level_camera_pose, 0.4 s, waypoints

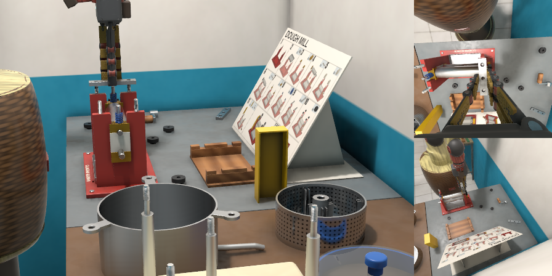R -215 318 1476, -1 100 0, -19 0 98, 19. Camera 523, 0 30 95, 100 1 0
R446580619499600500481500598019

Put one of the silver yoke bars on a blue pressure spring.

R446582619500600500481500598010
